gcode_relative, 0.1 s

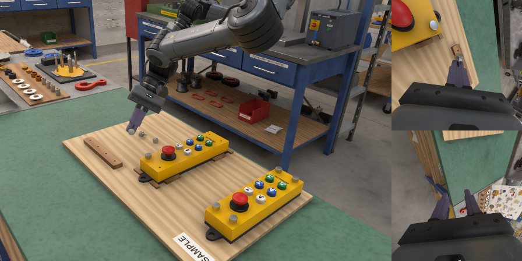R 488 -106 192, 46 33 -82, 53 64 55, 38. L 491 377 106, 36 47 -81, 86 17 48, 2. Base. Camera 239 1216 565, 7 -88 -47, -99 -10 5

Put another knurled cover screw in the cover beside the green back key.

T1 G91 G1 X0.8 Y2.8 Z3.3 A-0.3 B-2.8 C8.3 S37.8
T2 G91 G1 X3.4 Y-18.9 Z6.6 A-5.4 B-4.7 C5.2 S0.3
